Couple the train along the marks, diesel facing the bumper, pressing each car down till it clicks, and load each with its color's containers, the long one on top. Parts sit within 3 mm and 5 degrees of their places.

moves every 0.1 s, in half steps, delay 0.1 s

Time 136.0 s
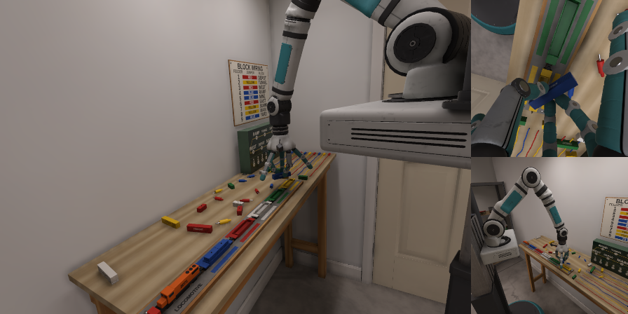C513 R540571470501600500459500591016t500485647i607465634m510513646r492513647l395466635e565418431

R434496388498480501500
R434498388498480501500
R434498388498480501500
R434498388498480501500
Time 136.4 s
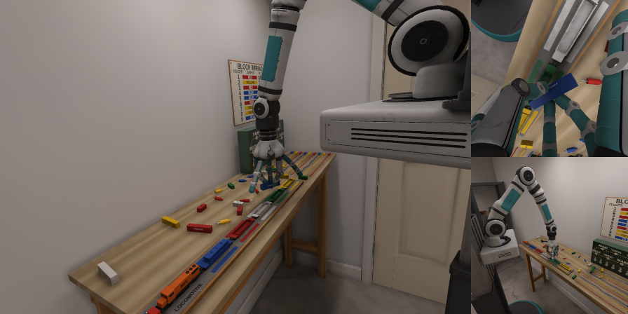C513 R525571445501600500446500584016t500485647i608465634m509513646r491513647l395466635e555414419

R434498388498480501500
R434498388498478501500
R434500388498478501500
R434500388498480501500
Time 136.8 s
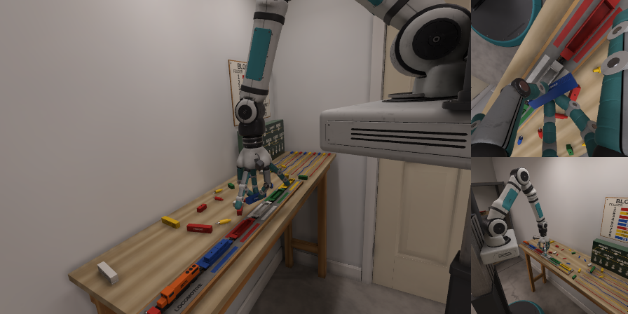C513 R509571418501600500432500573016t500485647i608464634m509513646r491513647l395466635e545414401

R433502386498480501500
R433502386498480501500
R432502389498478501500
R437506395498480501500
